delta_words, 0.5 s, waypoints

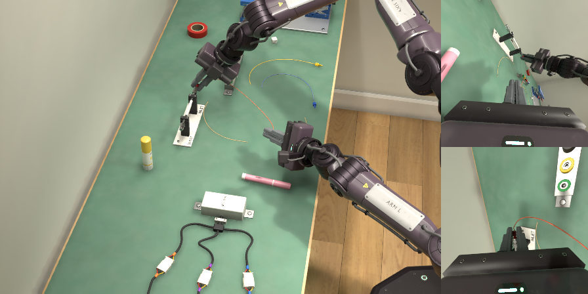R -58 1242 1564, -56 82 11, 80 58 -16, 8. L 124 1225 1349, -61 26 75, 18 -88 45, 0. Camera 1305, 0 69 73, 100 0 0

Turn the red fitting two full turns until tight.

R left 3 away 1 tipnear 3 tipright 17 close 8 L right 0 tipaway 0 open 3
